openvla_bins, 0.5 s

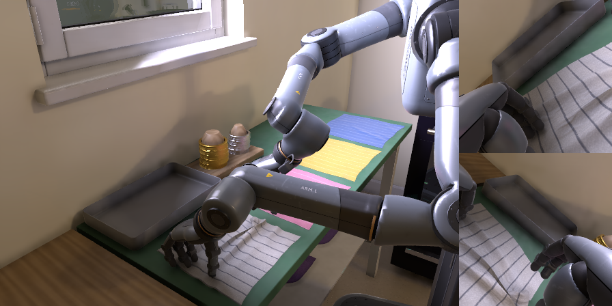R 68 118 892, 3 90 43, -83 -22 51, 64, tips 17 6 124, 27 87 125, 6 87 124, -16 87 121. L -67 228 797, 2 90 44, 77 27 -58, 41, tips 16 -6 124, 25 -64 124, 6 -64 125, -16 -87 121. Base. Camera 1344, -3 -90 -43

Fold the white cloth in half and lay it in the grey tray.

128 128 128 128 128 128 169 128 128 128 128 128 128 128 128 128 128 128 128 128 132 130 128 128 128 111 128 128 128 128 128 128 128 128 128 128 128 128 128 128 128
